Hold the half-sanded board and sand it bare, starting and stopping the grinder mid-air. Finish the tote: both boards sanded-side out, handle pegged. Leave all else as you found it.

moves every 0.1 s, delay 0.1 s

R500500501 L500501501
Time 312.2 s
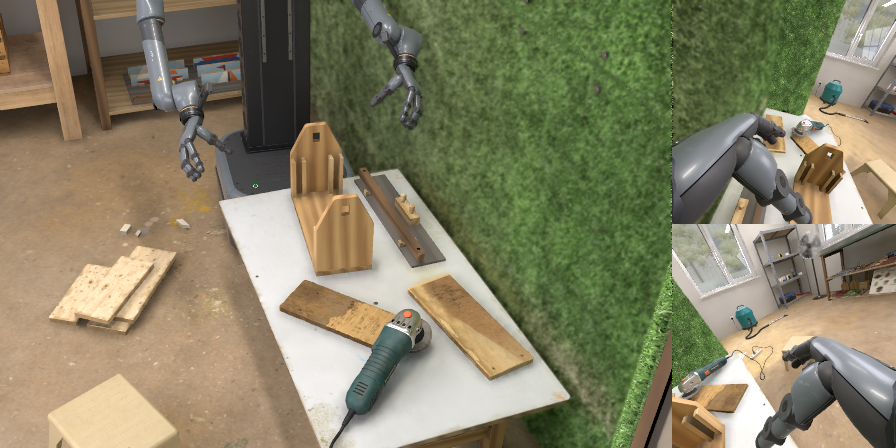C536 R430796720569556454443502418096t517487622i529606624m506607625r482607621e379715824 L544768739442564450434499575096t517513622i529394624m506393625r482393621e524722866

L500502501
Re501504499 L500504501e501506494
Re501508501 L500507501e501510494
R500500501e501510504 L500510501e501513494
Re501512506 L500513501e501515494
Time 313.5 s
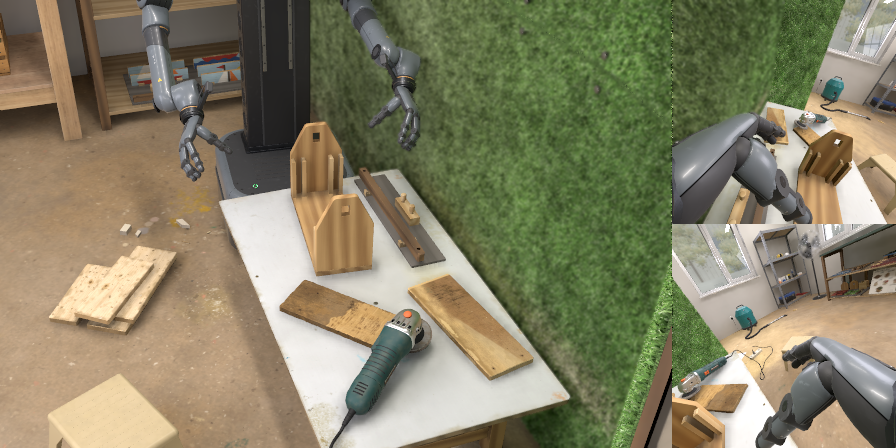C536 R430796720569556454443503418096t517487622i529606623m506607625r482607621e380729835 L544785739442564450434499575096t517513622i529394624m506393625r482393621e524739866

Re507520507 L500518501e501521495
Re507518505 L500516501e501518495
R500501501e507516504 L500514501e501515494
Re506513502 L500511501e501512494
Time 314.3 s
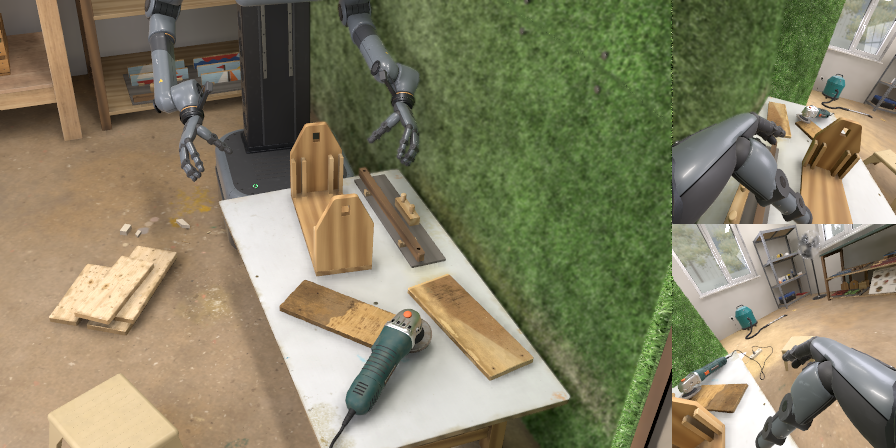C536 R430796720569556454443503418096t517487622i529606623m506607625r482607621e383739842 L544796739442564450434499575096t517513622i529394624m506393625r482393621e524750866

hold
R503500503500499500500 L500500497
R516497512500494502500t500506502i499494501m500494500r501494500 L502492481502497499500e501508479
R531493522501489505500t500511502i499489501m500488500r501488500 L502484464504494497500t500498501i500502501m500503500r500503500e502512464
R538491526502486506500t500511501i499489501m500488500r501488500 L495481455507494493500t500492502i499508501m500508500r501508500e502512455
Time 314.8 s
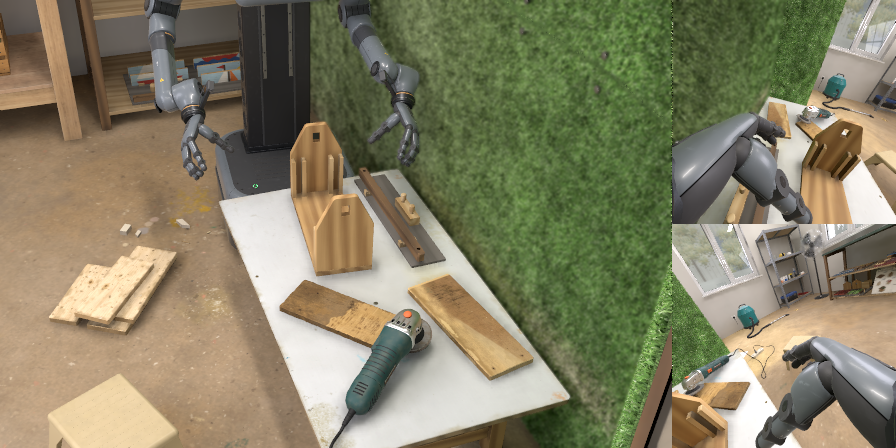C536 R433795722570557457446502416096t517488622i529605624m506606625r482606621e382739842 L545795736443565450433498574096t517513622i529394624m506393625r482393621e524751863

R539491527502486505500t500512500i499488500m500488500r501489500 L486481454509496490500t500489501i499511501m500512500r501512500e505510452
R539492529501485505500t500510500i499488500m500488500r501488500 L477483456510498489500t500490501i499511500m500512500r501512500e512508450
R539493529501485505500t500511500i499489500m500488500r501488500 L473485459511499488500t500488500i499511500m500512500r501512500e521504449
R539495530501485505500t500513500i499489500m500488500r501488500 L471486461511500487500t500488500i499512500m500512500r501512500e528500445
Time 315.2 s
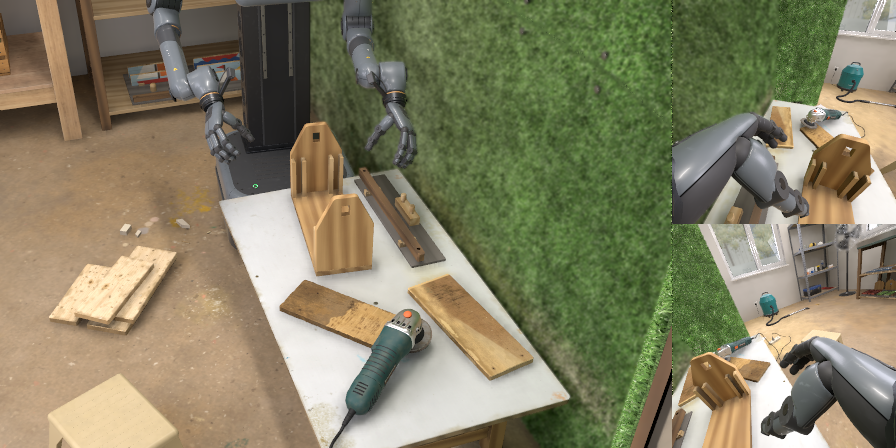C536 R449791734572563473464500407070t517503624i527589625m506590625r484590621e383737847 L540787717455578456428498570081t517502624i528405625m506404625r483405621e526755845

R539496530500485504500t500505500i500498500m500499500r500495500 L471487463511500486500t500488500i499512500m500512500r501512500e530494440
R537500531500484504500t501517498i499492499m500497499r500496500 L472490465511501487500t500489500i499510500m500511500r501510500e526489437
R536502532500484504500t500501500i500497500m500497500r500498500 L472491466511503487500t500492500i500504500m500502500r500505500e519483435
R536505532499484503500t499500500i500498500m500499500 L473493468510505487500t500501500m500501500e514478437
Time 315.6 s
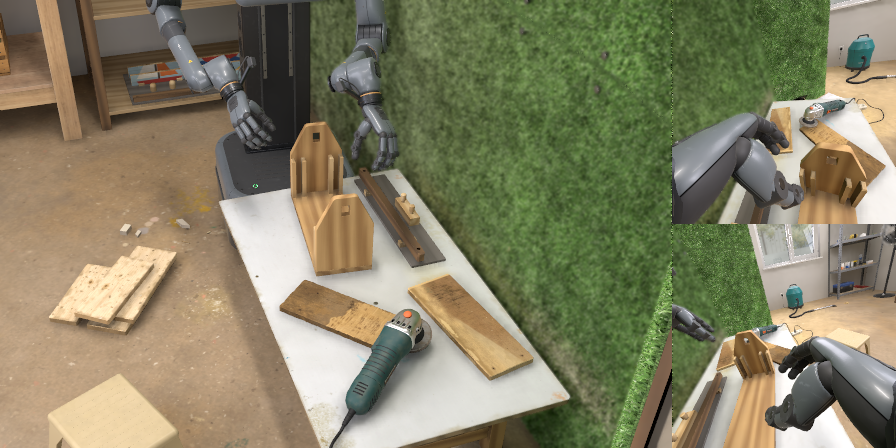C536 R466789748572569489486499401050t517514624i527580625m506582625r484580621e383736847 L528782701472591470428500569054t517489624i527419625m506419625r484419621e538754822

R535507533499483502500t500511498i499492499m500494499 L475495471509507487500t500498500i500502500m500502500r500502500e511474441
R534509533499483502500t500499500i500501500m500498500 L479499476508509487500t500491499i499507499m500505499e506474450
R532509532499484502500i500501500 L482501479506510488500t500499500i500502500m500502500e502475458
R520506520499490501500 L486503484505511489500t500494500i500503500m500502500e502477467
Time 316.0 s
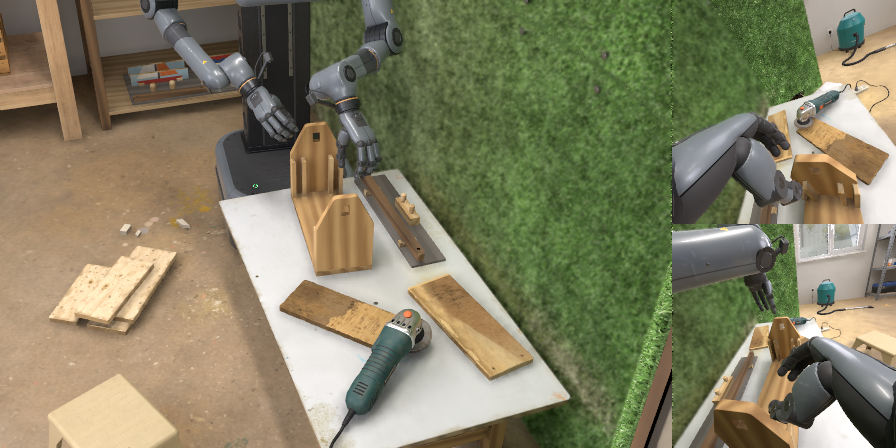C536 R481792762570571505510497401035t517523623i526573624m506577624r485578621e380737842 L518781688489598486435504576046t517484624i526423625m506422624r485422621e543744799

L488505488504513490500t500503500i500497500m500499500e503480473
R500501501 L490508492503514491500i500498500e501485481
L492510494502515491500
L494510495502515491500
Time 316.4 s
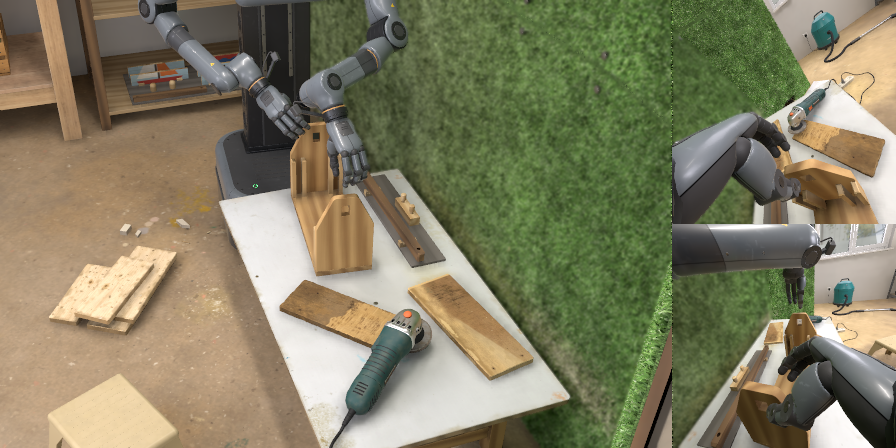C536 R486793767568572511519497402044t517516623i526577625m506577624r485578621e379738839 L514783683504600493451508587044t517483624i526423624m506422624r485422621e544736789

L494511496502515491500
L493510496502515492500
L494510497502514492500
L496506499501509495500
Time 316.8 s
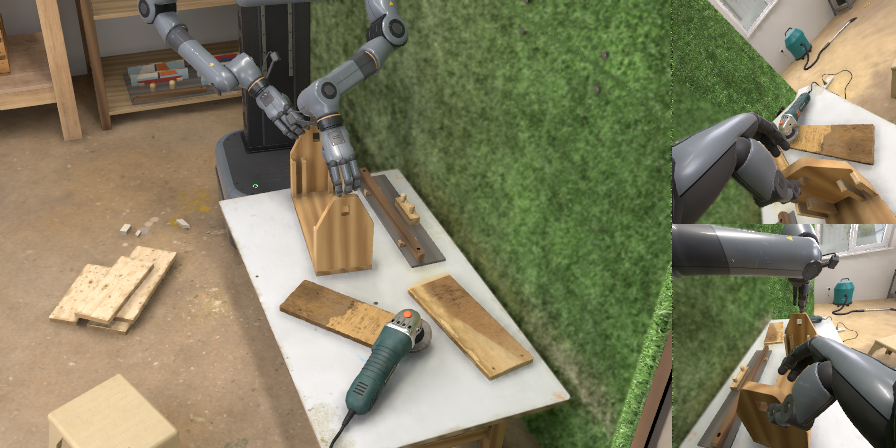C536 R486793767568572511519497402044t517516623i526577625m506577624r485578621e379738839 L511787680516599494472510596046t517484623i526423625m506422624r485422621e544734786

hold
L500500501
hold
hold
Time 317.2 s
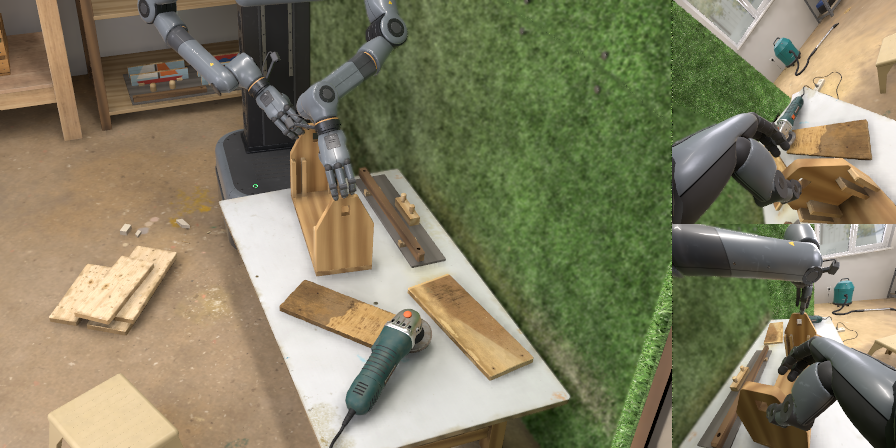C536 R486793767568572511519497402044t517516623i526577625m506577624r485578621e379738839 L511789679520598494481510598046t517484623i526423625m506422624r485422621e543733785

hold
L500500502
R500501502 L500501503
hold
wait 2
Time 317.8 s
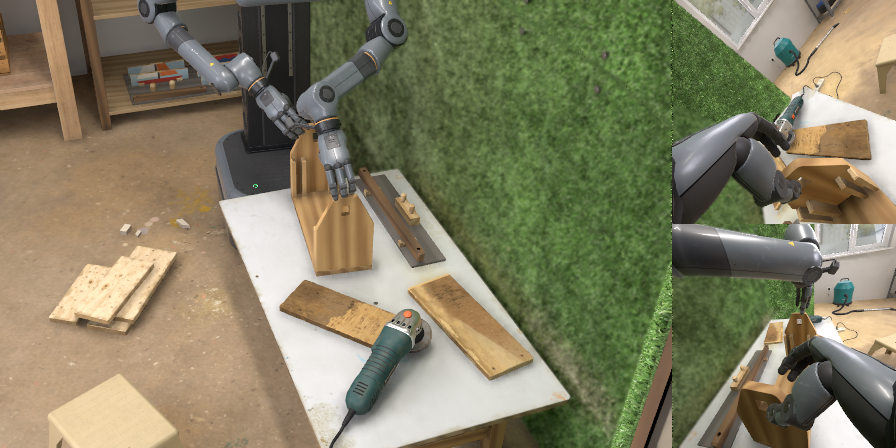C536 R486793768568572511519497402044t517516623i526577625m506577624r485578621e379738839 L510789680520598494480510598046t517484623i526423625m506422624r485422621e543734785

R508509501500500501500t500505500i500495500m500495500r500495500 L502510500t500495500i500505500m500504500r500505500
R516517502 L505520499
R519520502m500495500r500495500 L506526499t500495500m500504500r500505500
R517518502t500504500i500497500m500496500r500495500 L505524499t500496500i500504500m500504500r500504500
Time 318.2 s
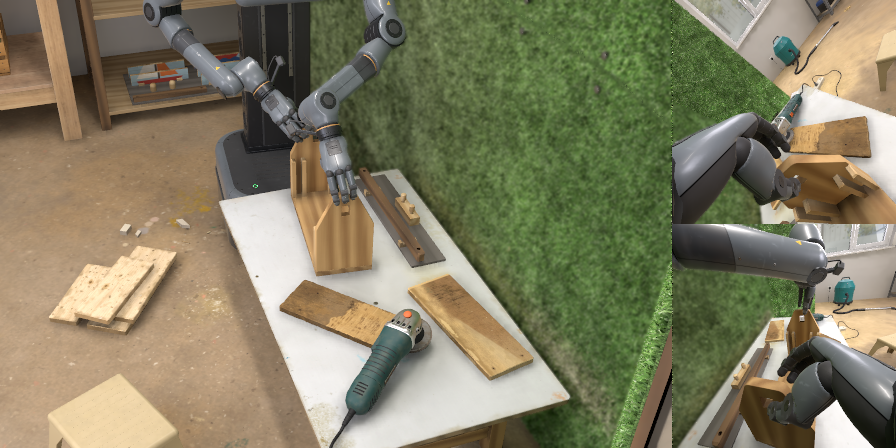C536 R490798768568573511519497402037t517520624i526573625m506573624r485574621e383741839 L512794679520598494481510598038t517480623i526427625m506425624r485427621e542734785

R510511502500501500500t500502500m500499500 L503514500499500500500t499500500i500501500m500501500
R504504501t501512498i499493499m500497499 Lt500493499i500504500m500502500
Rt500501500i500499500m500499500 L500500502t500499500i500501500
Rt500508498i500495499m500497499r500495500 Lt501495499i500503499r500504500
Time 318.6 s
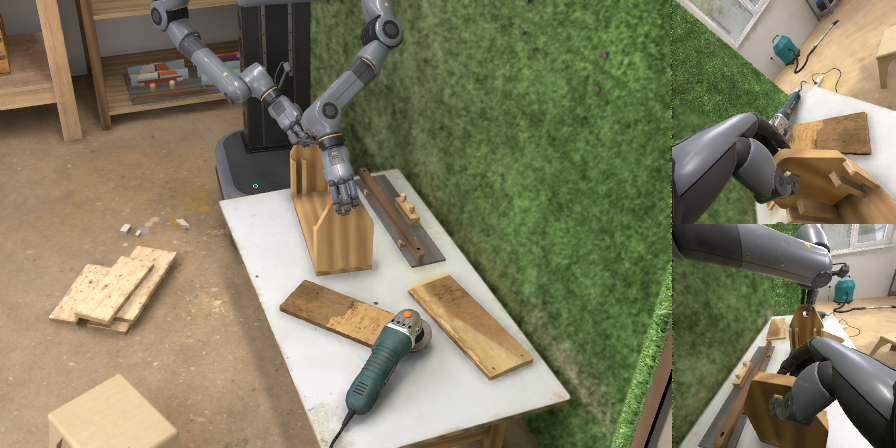C536 R494801768568572511518497402026t518527623i525568624m506570624r485570621e388743839 L513799679520598494480510598031t517476623i526430625m506428624r485430621e540735785

Rt501517495i499491498m500493499r501494500 Lt501485496i499509498m500505499r500505500
Rt503530489i499483495m500490497 Lt500497500i500504500m500504500
Rt503530488i499484495m500491497 Lr500505500
R500499499500500500500t504527489i499486495m500492498r500497500 Lt499508502i500496501m500503501r500505500
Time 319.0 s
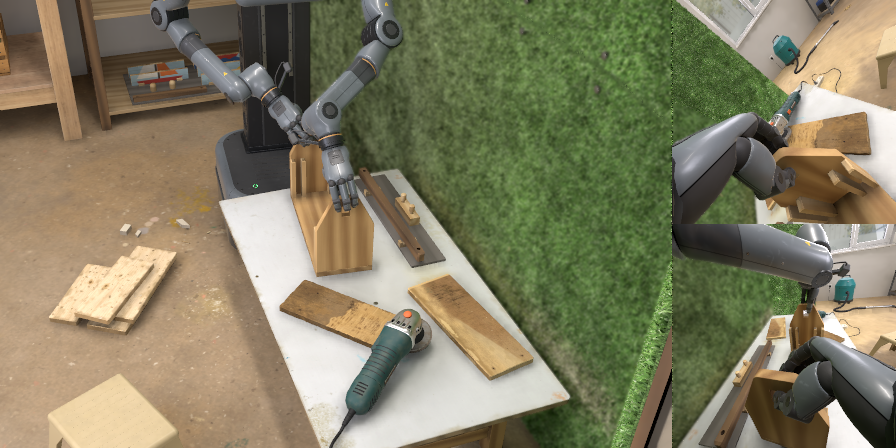C536 R494802769568573511518497402009t516536621i525561623m506563622r486564621e388743839 L513799679520598494480510598019t517468622i525435624m506432624r486434621e540735786

Ri499484495r500496500 Lm500504500r500505500
Rt505526488i499483494m500492498r500496500 Lm500504500r500500499
Rt505528487i499482493m500491497r500494498 Lm500505500
Rt506529486r500494498 Lm500504500r500499499
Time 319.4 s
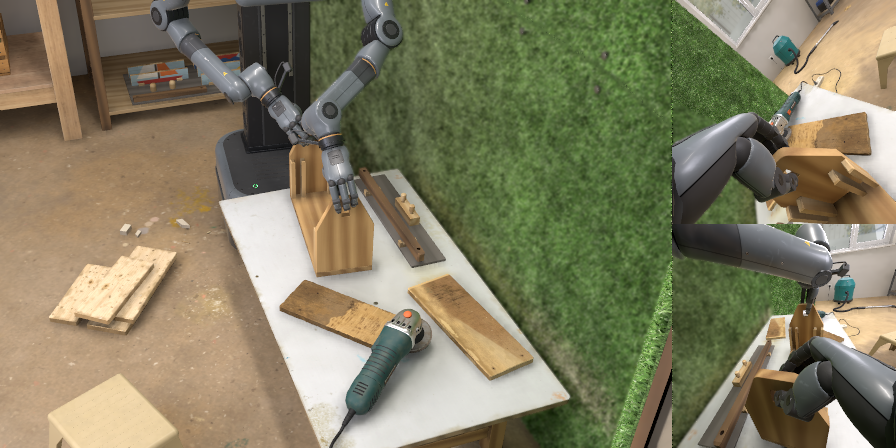C536 R494802769568573511518498402008t516536621i525560623m506561623r486562622e388743839 L513799678520598494481510598025t516475623i525432624m506436624r486436621e540735785

Lt501492498i500504499m500501499r500501500
Lt502478494i499511497m500505497r500502500
Lt504467487i499518494m500508496r500504499
Lt504471487i499516494m500509496r500505499
Lt504473488i499516494m500511496r500505498
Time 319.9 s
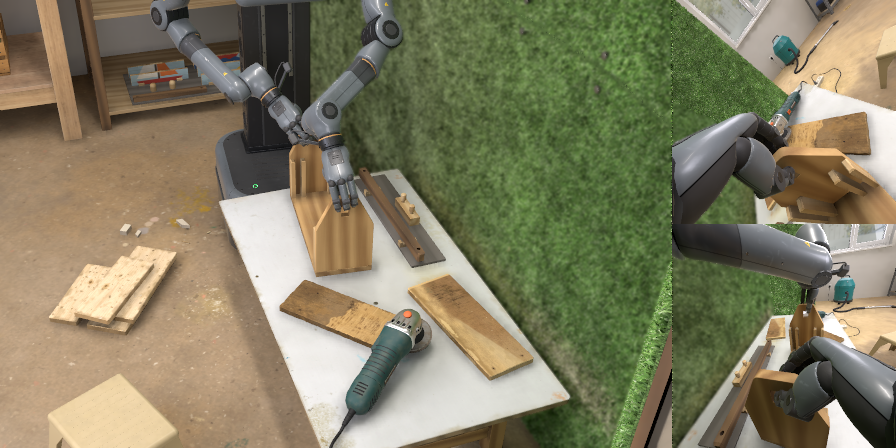C536 R494802769568573511518497402007t516536622i525559623m506560623r486560621e388743839 L513800679520598494481510598011t517465621i525437623m506437624r486436621e540735785

hold
Li499517494m500512496r500506498
Lr500505499
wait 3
R498497499t507530485r500496499 L499498502
R488488498500498500500 L493489501500498500500
R475479497500497500500 L484480501500497500500t504473487r500506498
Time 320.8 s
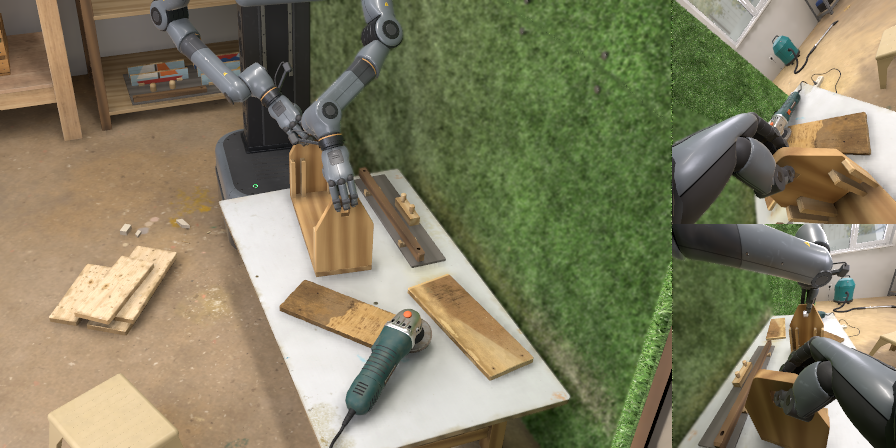C536 R494802769568573511518497402008t516536622i525559623m506560623r486560621e387743839 L513799679520598494481510598010t517464621i525438623m506438624r486437621e540735786

R460482497500495500500 L472480502499496500500
R451491497500494500500 L466488503499494500500
R450499495500494500500 L465497502500494500500e467491487
R455505495501495500500 L469501502500495500500e468489487
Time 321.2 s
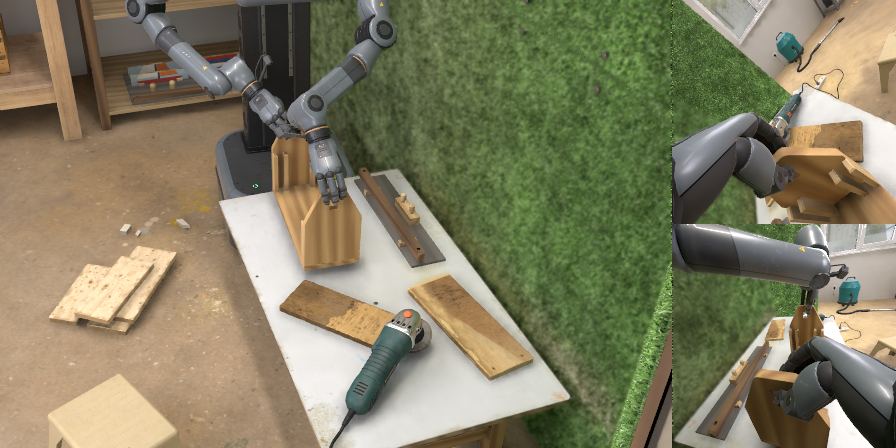C536 R479796768567573515525497403007t516536622i525559623m506560623r486560621e369734830 L503794679520598495474510596010t517464621i525438623m506438625r486437621e534734783

R469512496501496500500 L480508503499496500500e474491490
R483517497t505523490i499487495m500495498r500497499 L489515503t503479491i499512496m500509496r500505498e480491492
R493512498t502508498i500496499m500498500r500499500 L496512502t501493498i500504499m500503499r500502500e487492493
Rt500499500i500501500m500501500r500501500 L500503502500499500500t500501500i500499500m500499500r500499500e493494494
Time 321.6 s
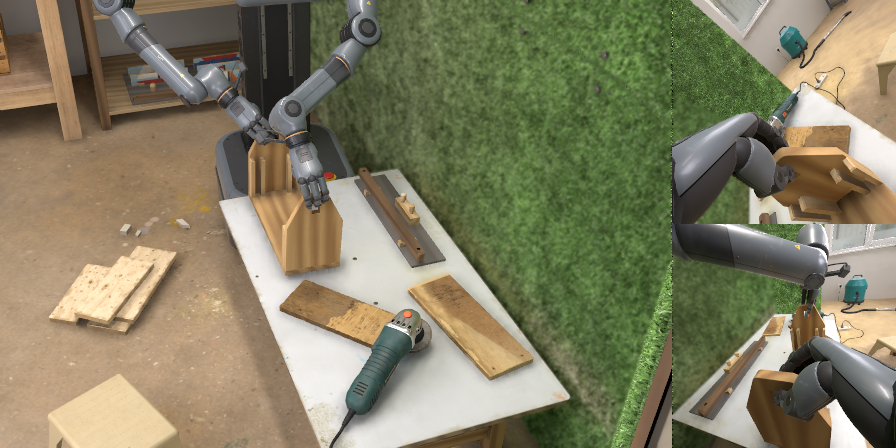C536 R465801766566573519530498405008t516535622i525559623m506560623r486560621e356721810 L494799679520598496469510595010t517464621i525438623m506438625r486437621e525731780

R500500499i500502500m500501500r500501500 L502501503t500501500i500499500m500499500r500498500e496496496
Rt500500499i500502500m500502500r500502500 Lt500501500i500498500m500498500r500498500
R500500500t501500499i500503500m500503500r500503500 Lt500502500i500498500m500498500r500498500
Rt501495500i501506501m500507501r499508500 Lt500507500i501494500m500493499r499494500
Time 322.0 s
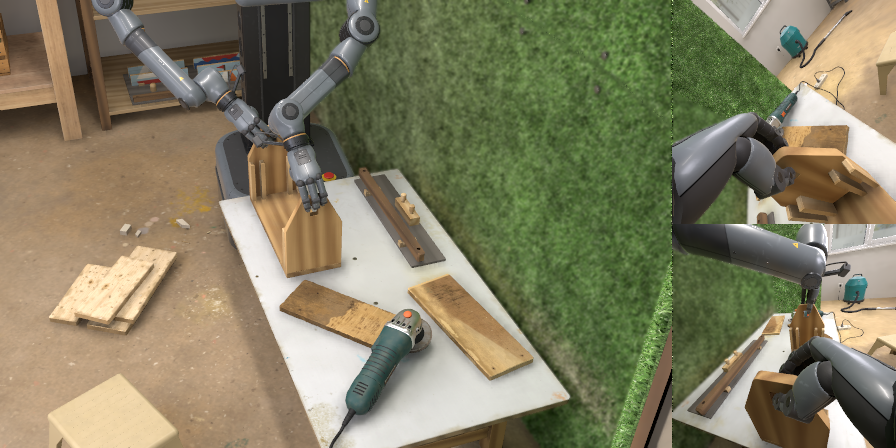C536 R464802766566573519530498405013t515532622i525561623m506561623r486561621e356721808 L493800679520598496469510594015t517467622i525436624m506436625r486435621e525730779

Rt502487501i501513501m500513501r499513500 Lt500515501i501488501m500489500r499489500
Rt502484501i501512501r499512500 L501500502
Rt501489501m500508501 Lt500509501i501494500
Rt500496500 Lt500504501i500499500m500498500
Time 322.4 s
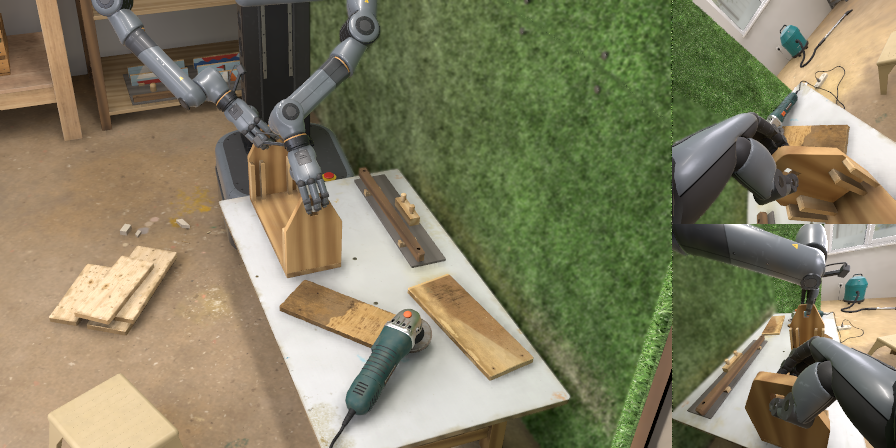C536 R464801766566573519530498405035t517521623i526572624m506573624r485573621e356721808 L494800679520598496469510594036t517478623i526425625m506426625r485426621e525730779

hold
Rt500501500
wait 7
R498498500 L500496502
R488486498 L497480502e505494495
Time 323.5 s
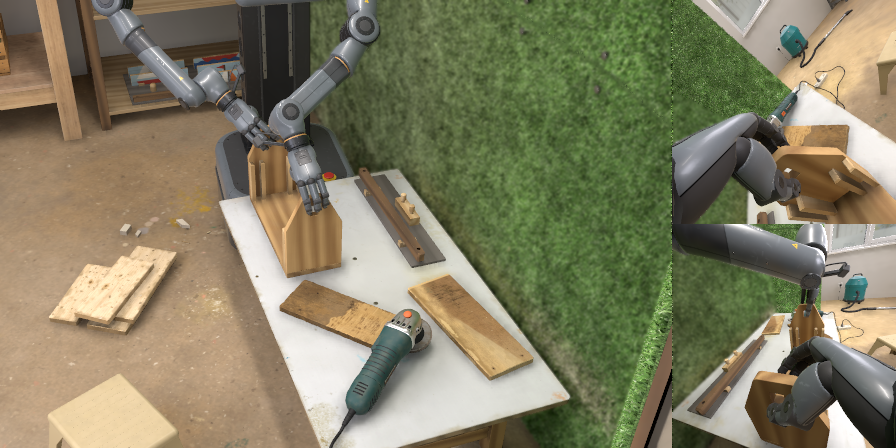C536 R464802766566573519530498405042t517517623i526575624m506576625r485576621e356721808 L494800679520598496469510594042t517482624i526424625m506424625r485424621e525730779

R479472495t500497500i500504500m500504500r500503500 L494463502t500502500i500498500m500498500r500498500e511492493
R481463496t500492500i501509500m500509500r499509500 L494455502t500508500i501492500m500492500r499492500e511490492
R488459498t500487500i501514500m500514500r499514500 L497454502t500513500i501487500m500487500r499487500
R495456500t500483500i502517500m500517499r498517500 L499454502t500517500i502483500m500483500r499484500
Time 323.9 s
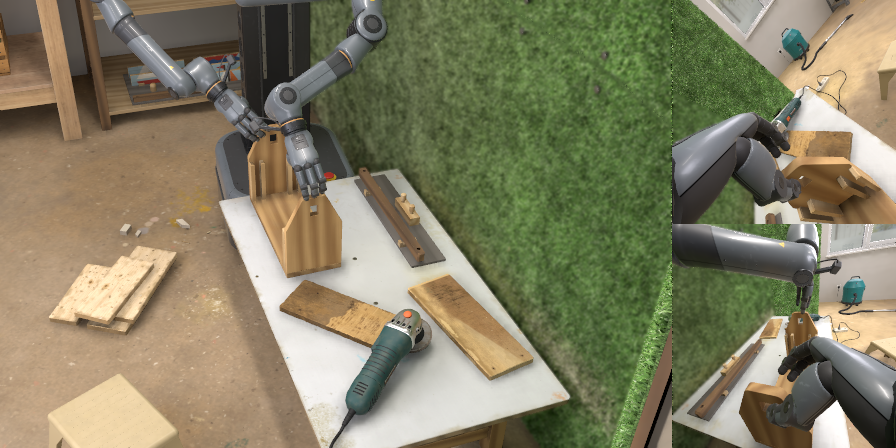C536 R457791764566573519530498405048t517514623i526579624m506579625r485579621e350709806 L492787679520598496469511594046t517484624i526422625m506422625r485422621e530728777

R499458502t500484501i502517501m500518500r498518499 L500456501t500518500i502482500m500482500r499484499
R501474503t500482498i501514500m500518500r498516499 L500472501t500518499i501485500m500482500r499486500
R501492502t500488498r499509500 Lt500513498i501491499m500487499r499486500
Ri501505498r499506500 Li501494498r499491500
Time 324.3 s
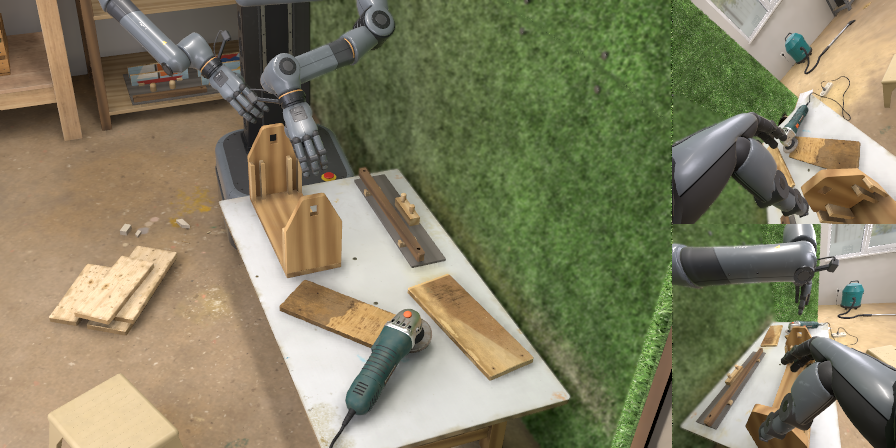C536 R456775764566573519530498405091t517494624i529601625m506601625r483601621e347698810 L491770679520598496469510594090t517506624i528400625m506400625r483402621e534725775

Rr500503500 Li500496499
Lm500499500
hold
L501501501499500501500
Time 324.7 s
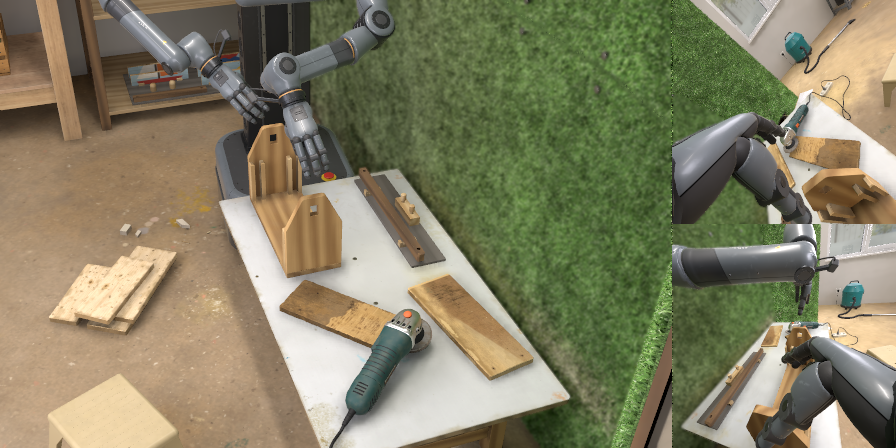C536 R456775763566573519530498405096t517487622i529602625m506607625r482606621e347698810 L491770679520598496469510594096t516513622i529393623m506393624r482393621e534725775

L504504499497496506500
L510509495493490515500
L519515491489484524500e506520518
L531518489485478531500e508527527
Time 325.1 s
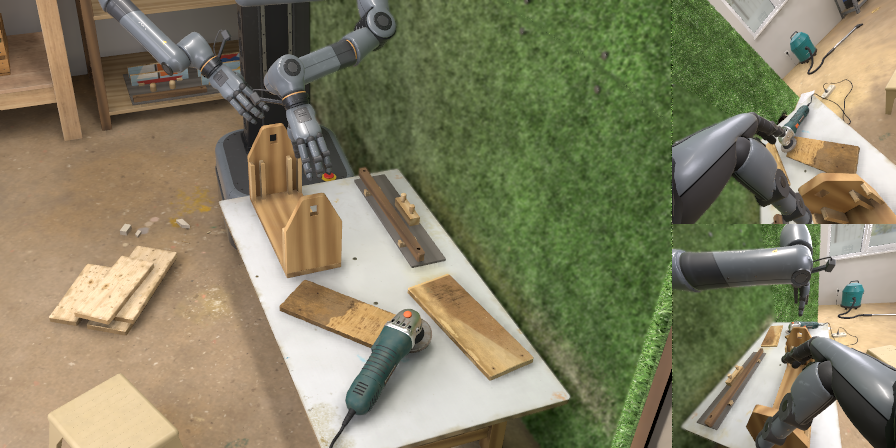C536 R456775763566573519530498405096t517487622i529602625m506607625r482607621e347698809 L493772678510599492461511592096t517513622i529394623m506393624r482393621e535727777

L543520491483474533500e510529532
L553520496483473531500e510526534
L555519501485475527500e508522532
L547514504488481520500e505516525
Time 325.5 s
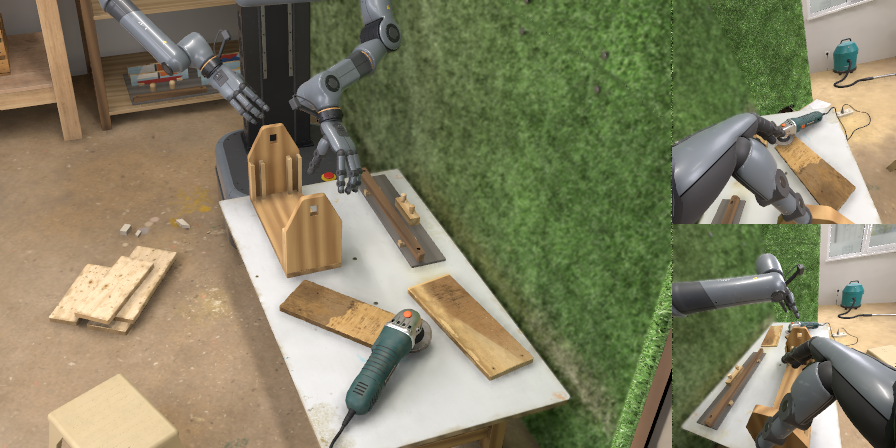C536 R456775763566573519530498405096t517487622i529602625m506607625r482607621e347698809 L508779673473590466428504569096t517513622i529394623m506393624r482393621e540739791

L531509505492488512500
L515504503496494505500
hold
L500500501
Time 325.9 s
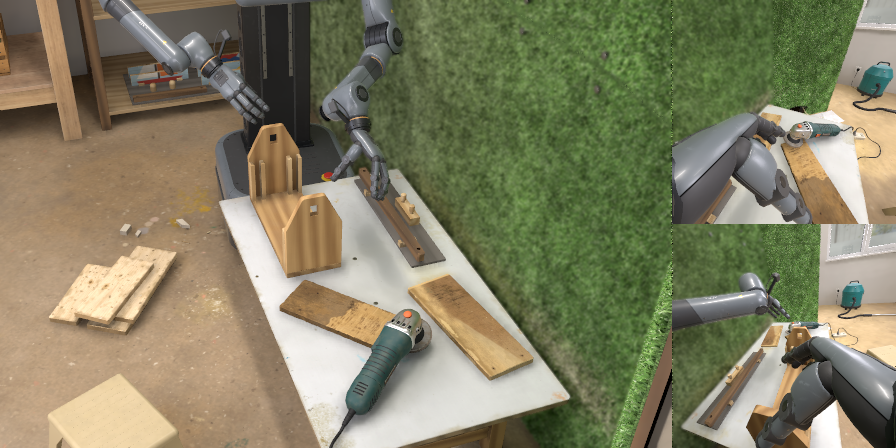C536 R456775763566573519530498405096t517487622i529602625m506607625r482607621e347698809 L522783674463578449416495554096t517513622i529394623m506393624r482393621e542745800

hold
hold
R501500500
R501499498501502499500
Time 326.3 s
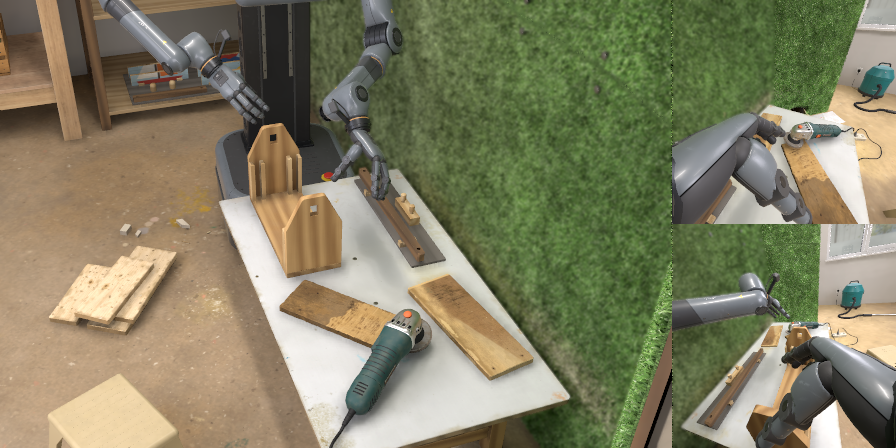C536 R456775763566573519530498405096t517487622i529602625m506607625r482607621e347698809 L522783674464578449416496554096t517513622i529394623m506393624r482393621e542745800

R501497495503504497500
R501495492505506495500
R501494487507508493500
R501492482509511491500
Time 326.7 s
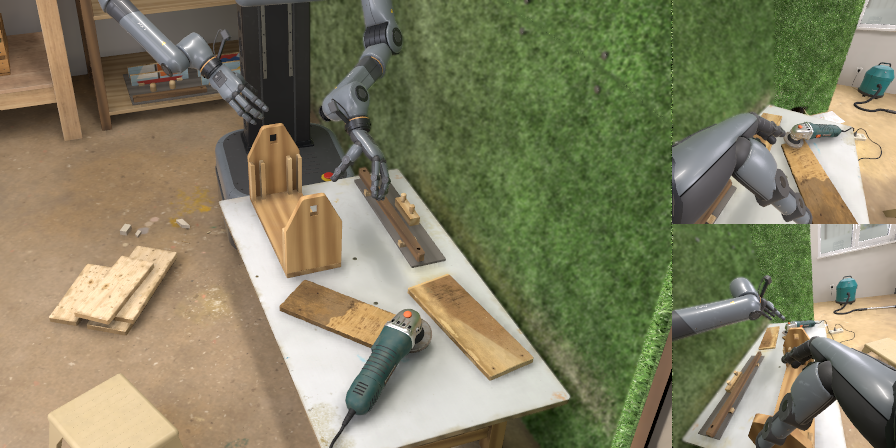C536 R457773760571568518523502403096t517487622i529602625m506607625r482607621e347698809 L522783674464578449416496554096t517513622i529394623m506393624r482393621e542745800

R501490477511514489500
R500489474512516488500
R499487469514518486500
R496486464515520483500e503510491
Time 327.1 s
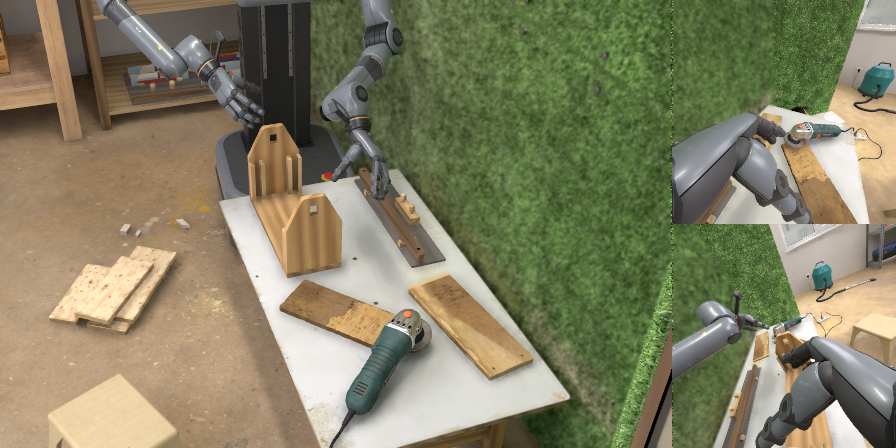C536 R457768749584552512504517401096t517487622i529602625m506607625r482607621e347700807 L522783674464578449416496554096t517513622i529394623m506393624r482393621e542745800

R493484459517522481500e503506485
R488485454518524479500e504509489
R484485451519526477500e504512491
R479485448520527475500e505511488
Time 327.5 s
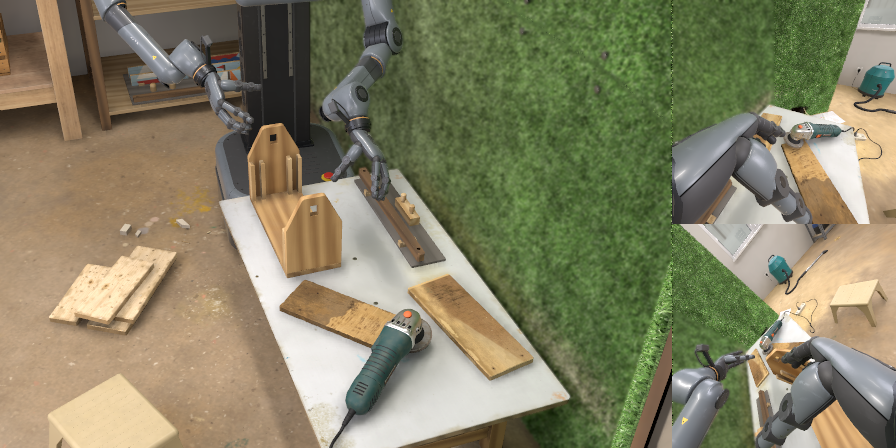C536 R455760729597524492481544412096t517487622i529602625m506607625r482607621e349703805 L522783673464578449416496554096t517513622i529394623m506393624r482393621e542745800

R474487445521528473500e505510486
R470488443521530471500
R465491444522531469500
R460495445523532467500
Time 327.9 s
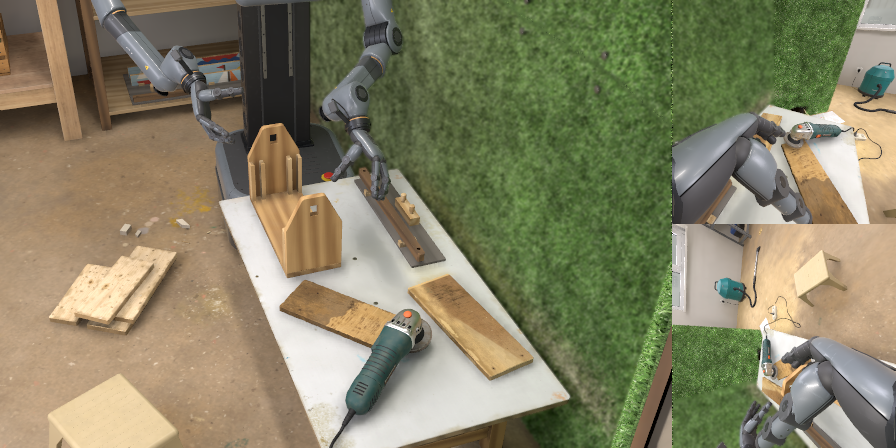C536 R444754704589494454475578442096t517487622i529602625m506607625r482607621e350707801 L522783674464578449416496554096t517513622i529394623m506393624r482393621e542745800

R456499448523533465500
R454504451523534464500
R453509455523534463500
R453514460523534462500
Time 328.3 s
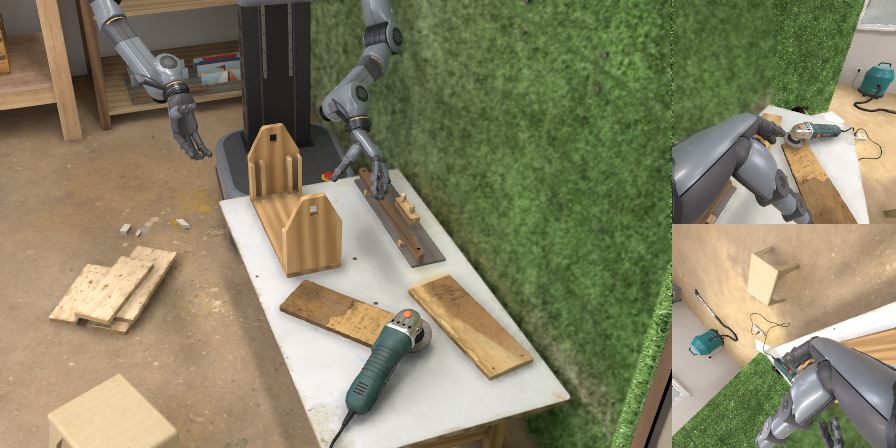C536 R423753679548480415504598480096t517487622i529602625m506607625r482607621e352710796 L522783674464578449416496554096t517513622i529394623m506393624r482393621e542745800

R455519466523535461500
R459524473523535460500
R464527479523534460500
R471528485523534460500
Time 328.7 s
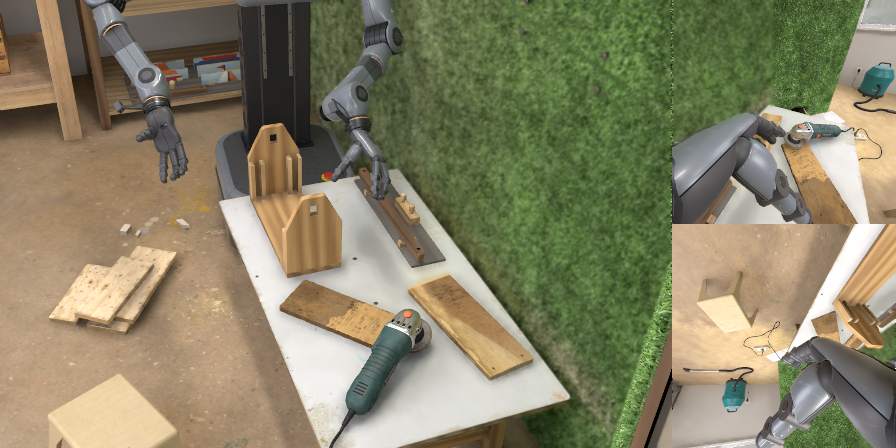C536 R403763664493501400554584497096t517487622i529602625m506607625r482607621e355713789 L522783674464578449416496554096t517513622i529394623m506393624r482393621e542745800

R479529491523534460500
R487530496523532461500
R493528499523530464500
R499525501522527469500
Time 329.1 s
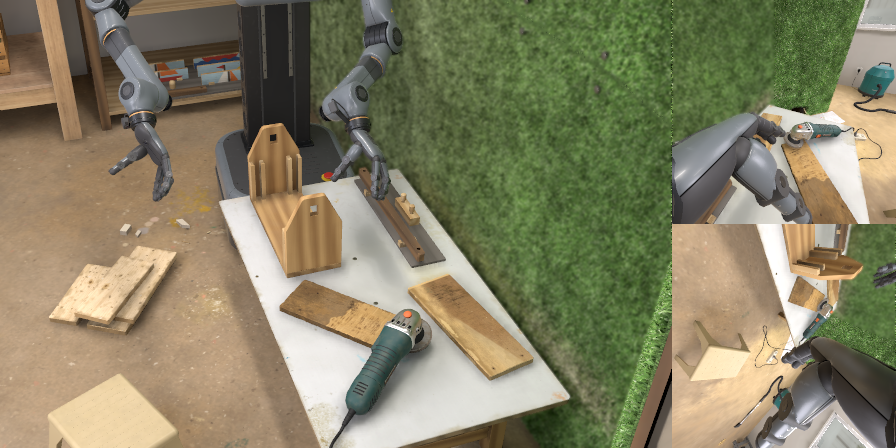C536 R394777661461548421588543483096t517487622i529602625m506607625r482607621e359714782 L522783674464578449416496554096t517513622i529394623m506393624r482393621e542745800

R505523504522524473500
R511520507522520476500
R517515509521517477500
R521511510520515477500
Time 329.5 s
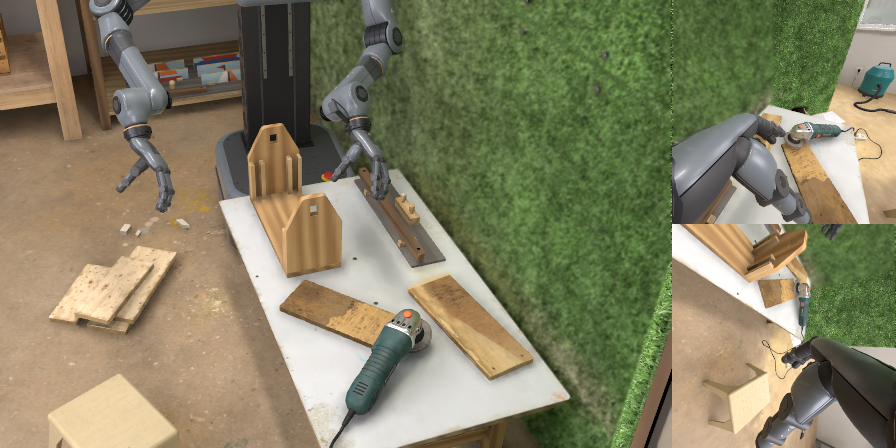C536 R397788664466583456591517462096t517487622i529602625m506607625r482607621e363715775 L522783674464578449416496554096t517513622i529394623m506393624r482393621e542745800

R525506510520514478500e514501481
R529502510519512479500e514499480
R529498509517510480500e514500481
R529495509516508481500e514501483
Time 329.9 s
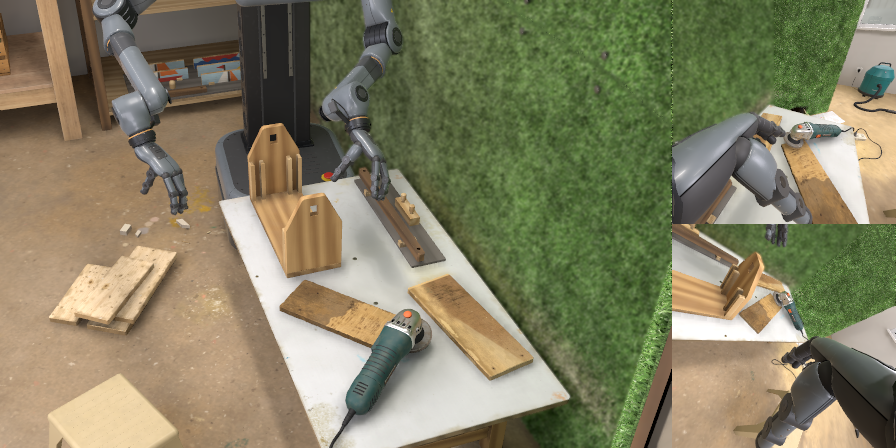C536 R409790668490599487585502447096t517487622i529602625m506607625r482607621e367714769 L522783673464578449416496554096t517513622i529394623m506393624r482393621e542745800

R529492508515506482500e514501484
R528490507513505484500e514501485
R525489506512505486500e513500486
R522488505510504488500e512500487
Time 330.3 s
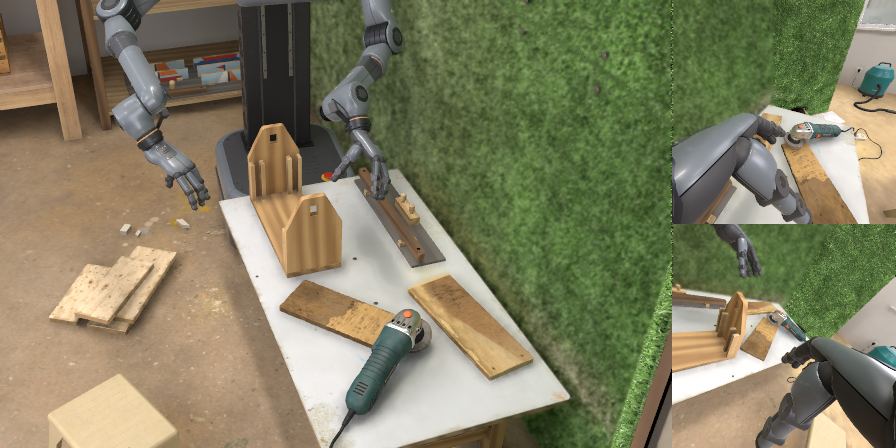C536 R422787672514599508579494439096t517487622i529602625m506607625r482607621e370714764 L522783673464578449416496554096t517513622i529394623m506393624r482393621e542745800

R519489505508502489500e511501489
R516490504507502491500e510501490
R511492503505501493500e510502491
R508494502503501495500e509502492
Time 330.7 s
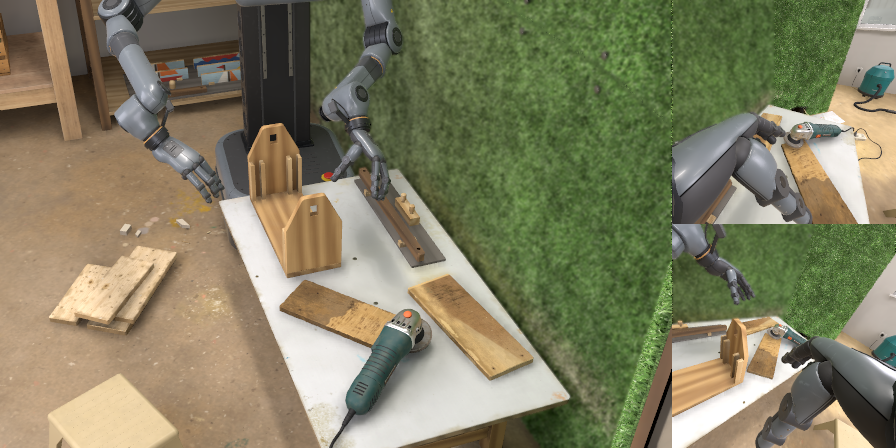C536 R430782674529594519575490435096t517487622i529602625m506607625r482607621e372713761 L522783674464578449416496554096t517513622i529394623m506393624r482393621e542745800

R504497502502501498500
hold
R500500502
hold
hold
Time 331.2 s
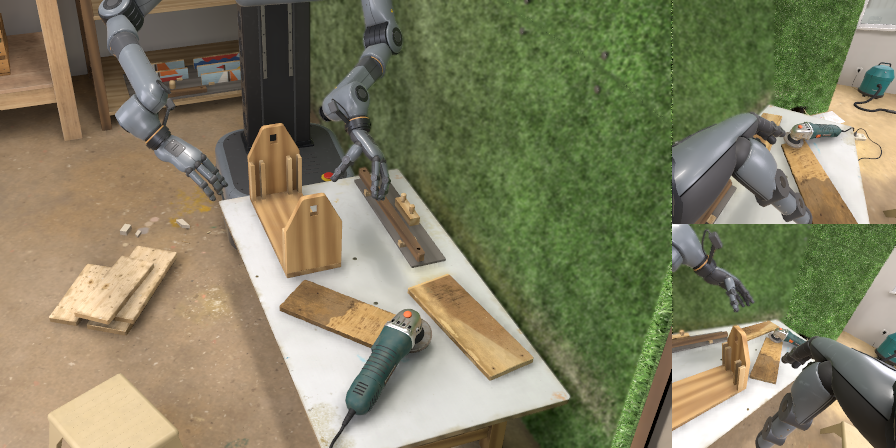C536 R431781674532592521575490434096t517487622i529602625m506607625r482607621e373712761 L522783674464578449416496554096t517513622i529394623m506393624r482393621e542745800

hold
hold
hold
R500499502
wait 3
B502500500
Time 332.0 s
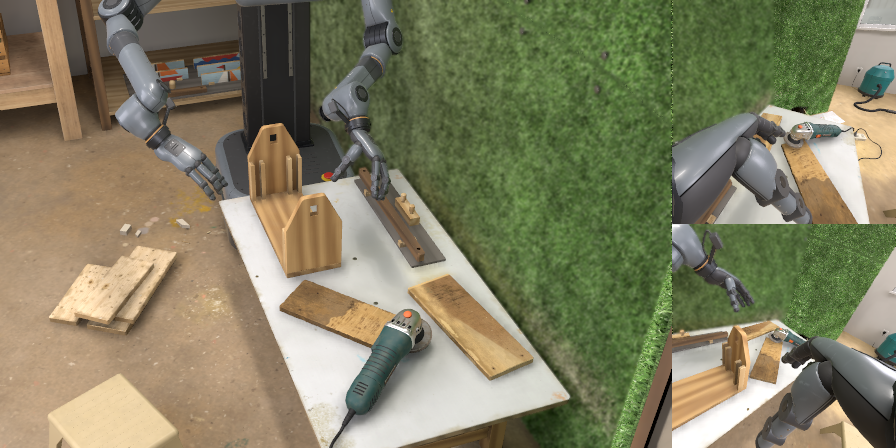C536 R431781674532592521575490434096t517487622i529602625m506607625r482607621e372712761 L522783674464578449416496554096t517513622i529394623m506393624r482393621e542745800

B511500500
B526500500
B541500501
B548500501
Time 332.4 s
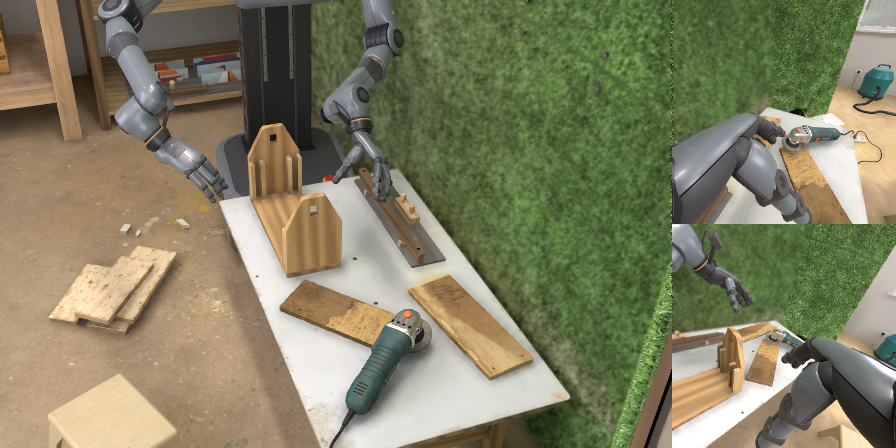C536 R432780668532592521574489434096t517487622i529602625m506607625r482607621e374712756 L523782668464578449416497554096t517513622i529394623m506393624r482393621e544745795

B549500501
B542500502
B526500501
hold
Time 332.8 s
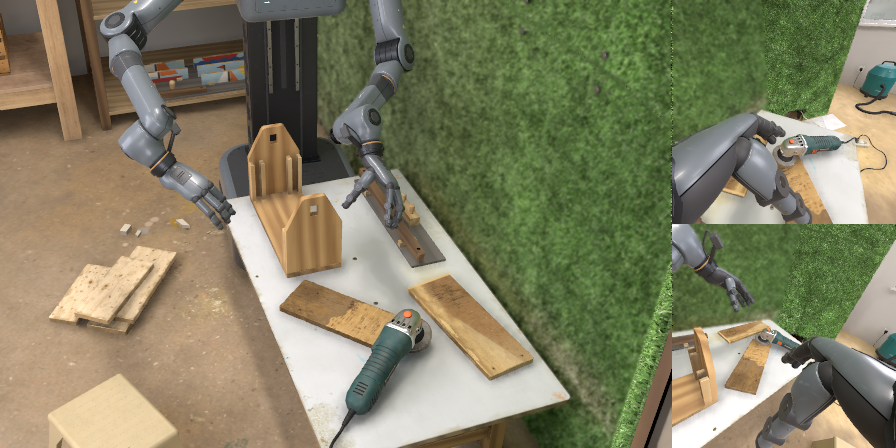C536 R438782647532592523575491434096t517487622i529602625m506607625r482607621e379713736 L529785646464579450416495554096t517513622i529394623m506393624r482393621e548745776

hold
hold
hold
hold
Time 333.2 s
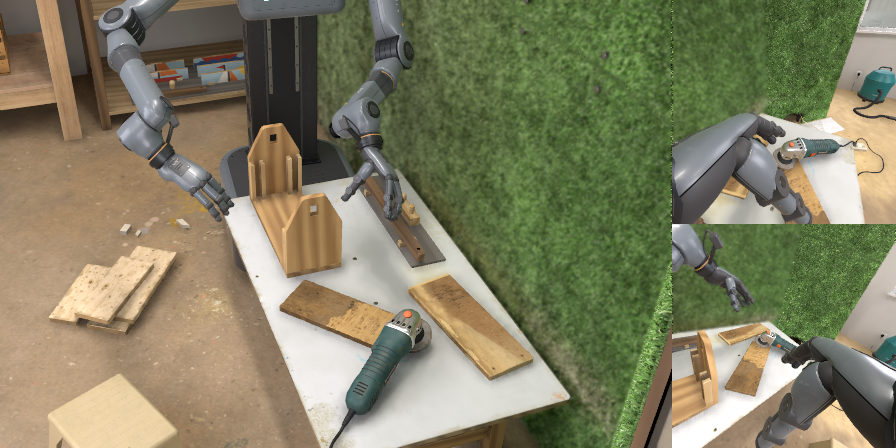C536 R437778651532593520575488434096t517487622i529602625m506607625r482607621e379712735 L528780650464577448416497554096t517513622i529394623m506393624r482393621e549745775

hold
hold
hold
hold
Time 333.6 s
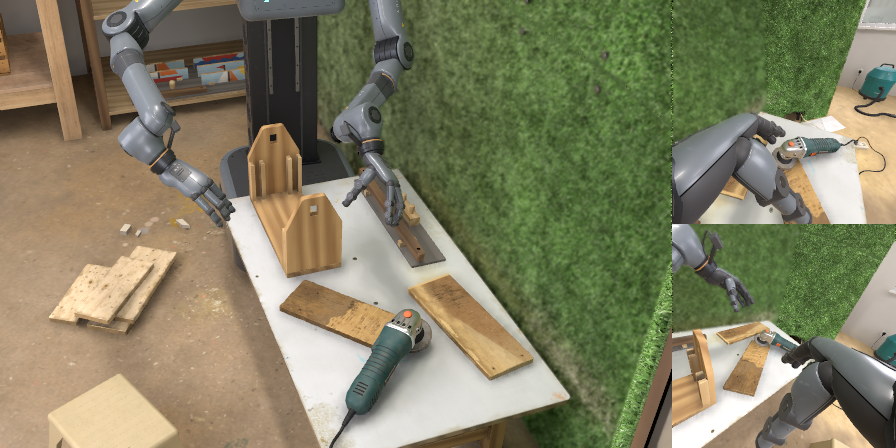C536 R438780648532592521575489434096t517487622i529602625m506607625r482607621e381713733 L529783648464578449416496554096t517513622i529394623m506393624r482393621e548744773

hold
R500502500 L500502500
R500506500e500507500 L500506501e500507500
R500515500e500516500 L500515500e500516500
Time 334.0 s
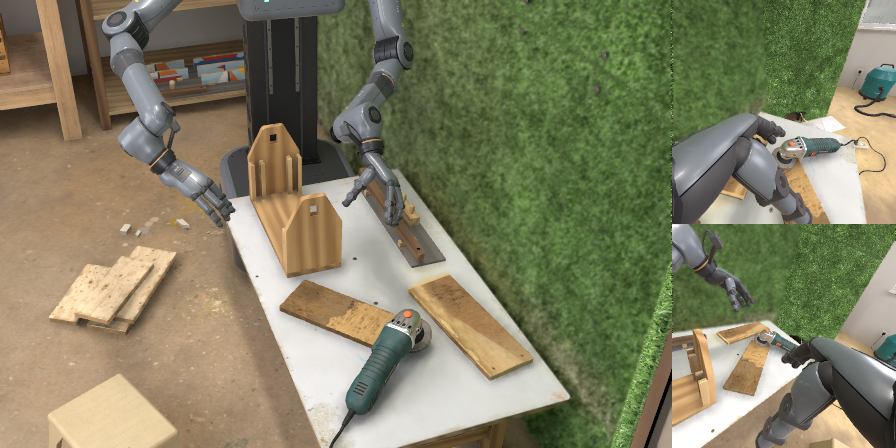C536 R438781648532592521575490434096t517487622i529602625m506607625r482607621e381713733 L529783648464578449416496554096t517513622i529394623m506393624r482393621e548744773

R500523500e500522500 L500523499e500522500
R500524500e501523500 L500524499e500522500
R500522500e501522500 L500522500e500521500
R500517500e499519500 L500517501e501521500
